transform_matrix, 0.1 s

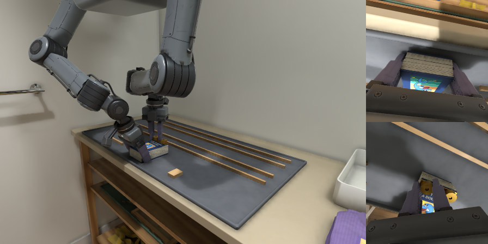R 141 35 64, 0 0 -100, 55 -84 0, 24. L 43 11 23, 39 -1 -92, 2 100 -1, 84. Base. Camera -378 -634 372, 68 68 -28, 71 -71 1
right matrix: 0.836 0.549 0.003 0.141 0.549 -0.836 -0.002 0.035 0.002 0.003 -1.000 0.064; gripper: 0.024
left matrix: -0.920 0.021 0.390 0.043 0.017 1.000 -0.014 0.011 -0.391 -0.006 -0.921 0.023; gripper: 0.084
base: 0.000 0.000 0.000

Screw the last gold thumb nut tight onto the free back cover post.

right matrix: 0.838 0.546 0.003 0.141 0.546 -0.838 -0.002 0.035 0.001 0.003 -1.000 0.064; gripper: 0.043
left matrix: -0.920 0.020 0.390 0.043 0.016 1.000 -0.013 0.011 -0.391 -0.005 -0.921 0.023; gripper: 0.094
